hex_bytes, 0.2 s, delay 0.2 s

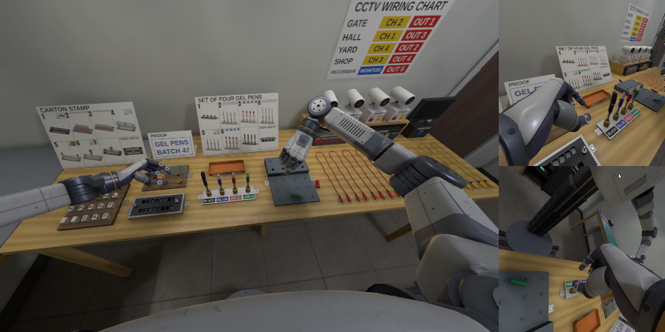R 141 463 392, -30 95 -1, -41 -14 -90, 14, tips 15 27 124, 15 67 126, 7 44 74, -10 40 66, -22 39 59. L -305 481 372, 72 68 12, -13 30 -94, 10, tips 15 -29 124, 15 -64 125, 7 -44 74, -10 -40 66, -21 -39 60. Base. Head -7 49. Camera 655, 0 75 66, 100 0 0

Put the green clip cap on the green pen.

98D79E97B83B81873CDB1800800800800800800800800800800800800800800800800800800800800800E4C800800800800800800800800800800800800800800800800800800800800
